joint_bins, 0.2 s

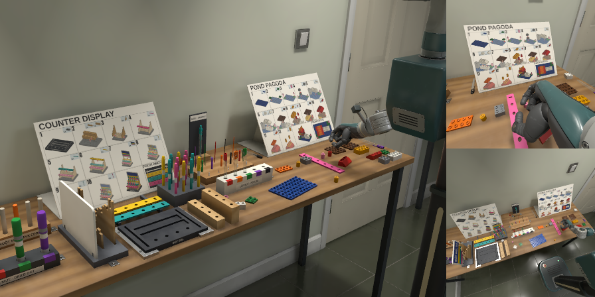R joints 35 54 -82 134 -15 -76 136, 432 -76 86, 43 49 -76, 82 -57 9, 7, tips 18 31 105, 18 62 107, 6 43 73, -10 41 65, -21 39 58. Torso joints 709. Base. Camera -703 1439 785, 71 -60 -37, -64 -77 4

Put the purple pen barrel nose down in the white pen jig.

140 134 128 129 153 125 100 27 128 128 128 128 128 128 128 128 127 128 128 128 128 128 128 128 128 128 128
